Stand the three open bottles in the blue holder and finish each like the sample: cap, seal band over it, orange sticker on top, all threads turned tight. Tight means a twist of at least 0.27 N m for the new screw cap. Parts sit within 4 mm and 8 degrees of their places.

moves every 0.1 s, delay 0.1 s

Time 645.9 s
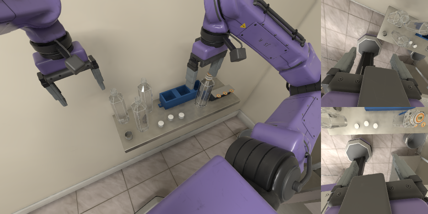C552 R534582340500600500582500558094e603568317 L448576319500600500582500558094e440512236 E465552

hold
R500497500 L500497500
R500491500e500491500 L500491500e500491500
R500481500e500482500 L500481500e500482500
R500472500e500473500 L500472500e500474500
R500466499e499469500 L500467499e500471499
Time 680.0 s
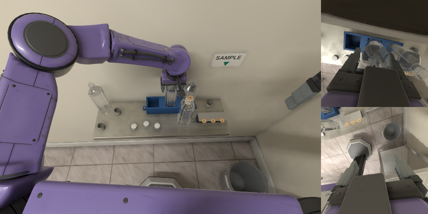C559 R596579298500600500600500495094e635566237 L514632355499598522600500505073e449541305 E503559

L489448498e481476490
L476453498
L458466498
L444479498500500500506e449483488
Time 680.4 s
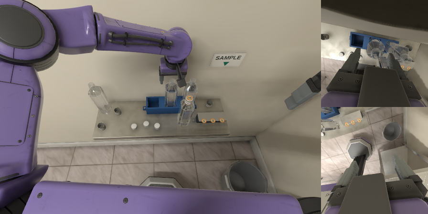C559 R595579298500600500600500495094e635566237 L512619355499597522600500505073e444536303 E503559

L434490497e443488487
L430496497e440493485
L428499496499501500500e440497483
L428502496e441501481
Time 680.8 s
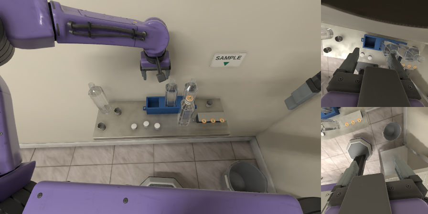C559 R596579298500600500600500495094e636566237 L491613354499597523600500505079e424531297 E503559

L428503496e442504478
L427504496e444508476
L427505496e446511474
L427505497e447514472
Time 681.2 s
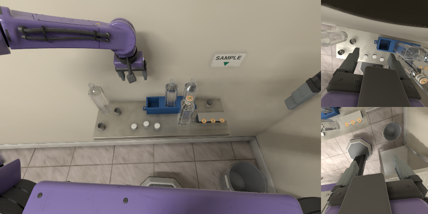C559 R596579298500600500600500495094e635566237 L469614353500598522600499504079e406532290 E503559

L428506497e450517470
L428506497e453520469
L428507496e455523467
L431506496e459525467
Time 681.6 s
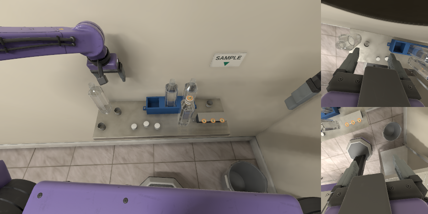C559 R596579298500600500600500495094e636566237 L450615353500598522600499504079e394536283 E503559

L439506497e467524472
L451505498499500501500
L469503499
L484502499
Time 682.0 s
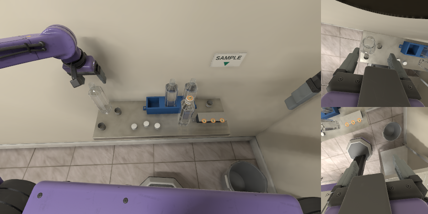C559 R596579298500600500600500495094e636566237 L430617352500598522600499504079e382544274 E503559

hold
hold
hold
hold
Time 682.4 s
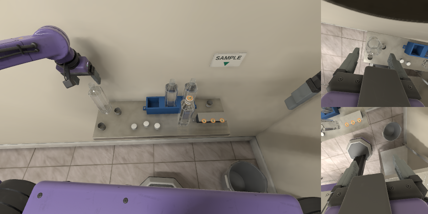C559 R596579298500600500600500495094e635566237 L426617351499598521600500504079e380545272 E503559

L500509501500502500500
L500519502500504500500
L500530502500505500500
L500535502500505500500
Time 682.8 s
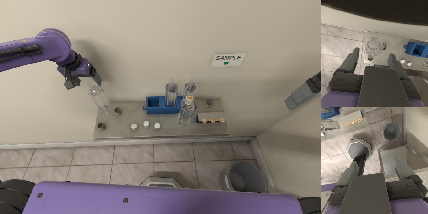C559 R596579298500600500600500495094e635566237 L426622352500598521600500501079e381546273 E503559

L500538501e500513509
L500538500
L500535500
L500529500
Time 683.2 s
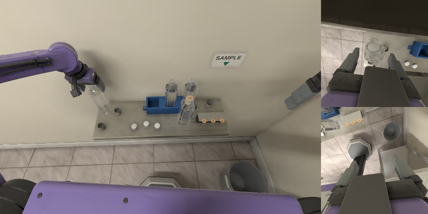C559 R596579298500600500600500495094e636566237 L426632352500598521600500498079e381549275 E503559

L500519500
L500511500
hold
hold
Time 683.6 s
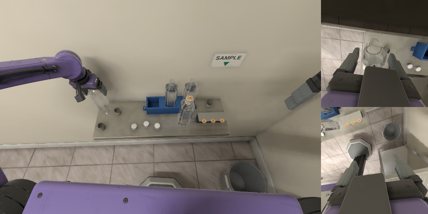C559 R596579298500600500600500495094e635566237 L426638352500598521600500498079e382551277 E503559

hold
L500500500500500500494
hold
L500500500500500500494
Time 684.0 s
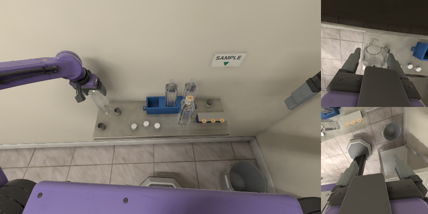C559 R596579298500600500600500495094e636566237 L426638352500598521600500498073e382551278 E503559

hold
L500500500500500500494
hold
L500500500500500500494
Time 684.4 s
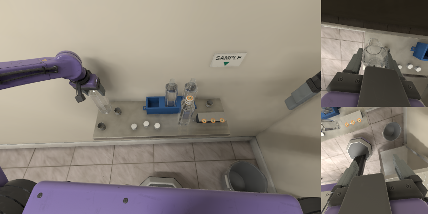C559 R596579298500600500600500495094e636566237 L426638352500598521600500498060e382551278 E503559

hold
hold
L499500500500500500494
hold
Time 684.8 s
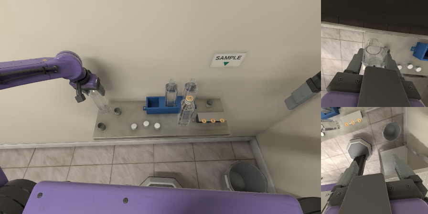C559 R596579298500600500600500495094e635566237 L426638352500598521600500498057e382551278 E503559

hold
L501487500
L504474500
L516460501501499500500
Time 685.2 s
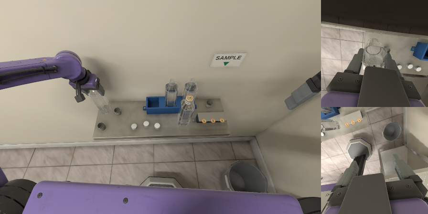C559 R596579298500600500600500495094e636566237 L426636352500598521600500498057e382550277 E503559

L531453501e511479503
L547455500e521474513
L558462501500499500500e529473520
L565473502e537473526
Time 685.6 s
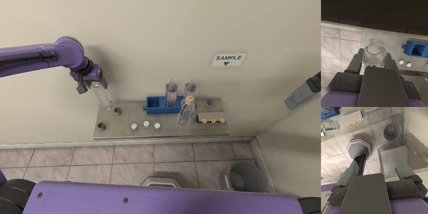C559 R596579298500600500600500495094e636566237 L437623352500598521600500499057e387543280 E503559

L568481503500498500504e543476529
L569488502
L570491502
L571495501501499500500e552486528
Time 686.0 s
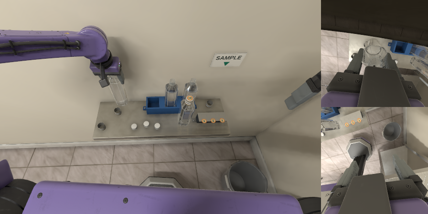C559 R596579298500600500600500495094e636566237 L458619353500598521600500501057e401535288 E503559

L571497502e554490527
L570499502501498499500e554495525
L567501502e554498522
L557501502e547500517
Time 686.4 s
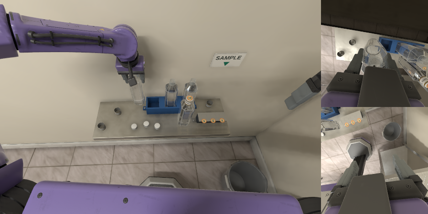C559 R596579298500600500600500495094e635566237 L480619354499598521600500503057e417533297 E503559

L545501501e538501513
L528500500
L514499500
hold
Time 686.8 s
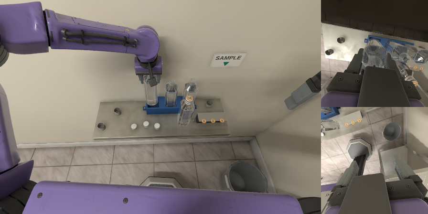C559 R595580298500600500600500495094e635566237 L491620354500598521600500503057e426533300 E503559

hold
hold
hold
L500504499501498501500
